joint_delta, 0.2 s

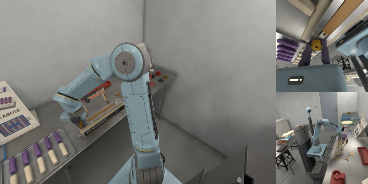R joints 40 21 65 120 -42 63 -117, 436 86 77, 0 0 -100, -65 -76 0, 26. Torso joints 401. Base. Camera -2 121 551, 53 -58 -62, -74 -68 0

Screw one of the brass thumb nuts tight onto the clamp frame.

R463475450503540485679474 B500500500
